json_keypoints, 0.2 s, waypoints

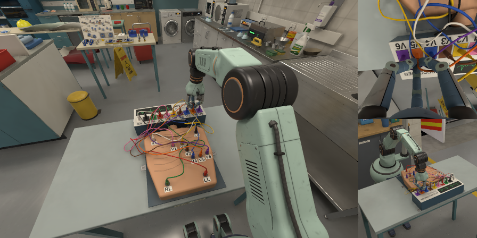R 582 -9 120, 0 1 -100, 59 81 1, 0, tips 0 -9 146, 9 6 146, -3 0 144. Base. Head -13 46. Camera 57 192 587, 68 -16 -72, -22 -97 0
{"arm": {"points": [582.5, -10.0, 239.8, 576.4, -16.8, 119.8, 588.3, -0.7, 119.9], "thumb": [0.0, -8.5, 145.9], "index": [8.5, 5.8, 146.5], "middle": [-3.2, 0.0, 143.8]}, "base": [0.0, 0.0, 0.000], "head": [-0.225, 0.799]}

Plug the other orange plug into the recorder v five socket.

{"arm": {"points": [582.0, -9.2, 240.4, 565.7, -28.8, 120.2, 597.9, 13.8, 120.7], "thumb": [0.0, -27.1, 146.5], "index": [23.6, 13.8, 146.4], "middle": [-23.7, 14.0, 146.5]}, "base": [0.1, 0.0, 0.000], "head": [-0.223, 0.799]}
